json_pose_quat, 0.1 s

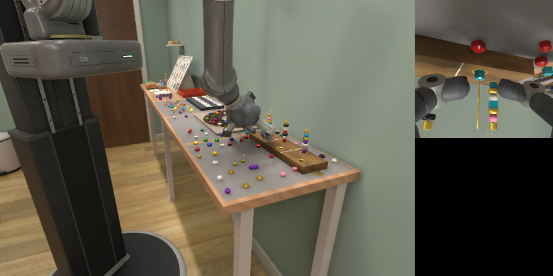R 443 385 848, 23 64 -73, -94 35 0, 29, tips 0 -27 158, 30 122 159, 0 25 160, -30 125 156. Base. Camera 693 -368 1138, -49 79 -36, 86 51 -3
{"arm": {"position": [0.443, 0.385, 0.848], "rotation": [0.298, -0.530, 0.765, 0.210], "gripper": 0.029, "thumb": [0.000, -0.027, 0.158], "index": [0.030, 0.122, 0.159], "middle": [0.000, 0.025, 0.160], "ring": [-0.030, 0.125, 0.156]}, "base": [0.000, 0.000, 0.000]}

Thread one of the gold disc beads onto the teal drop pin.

{"arm": {"position": [0.435, 0.350, 0.859], "rotation": [0.244, -0.553, 0.785, 0.132], "index": [0.030, 0.125, 0.156]}, "base": [0.000, 0.000, 0.001]}
